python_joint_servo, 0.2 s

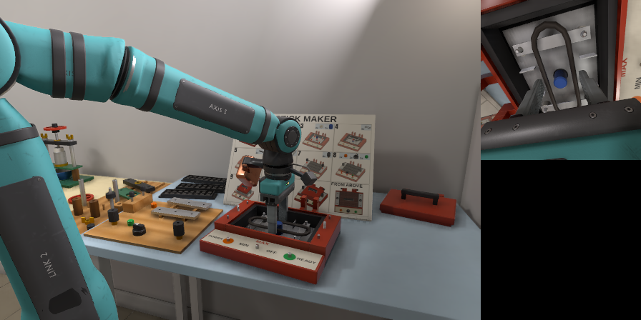R joints 46 -16 127 0 68 -115, 348 -297 33, 0 0 -100, -94 35 0, 59. Camera -349 -310 368, 96 14 -24, 14 -99 -2
arm.servo_j([0.803, -0.271, 2.218, 0.001, 1.192, -2.015])
arm.gripper.move(0.059)

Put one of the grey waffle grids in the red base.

arm.servo_j([0.799, -0.280, 2.200, 0.001, 1.219, -2.011])
arm.gripper.move(0.066)
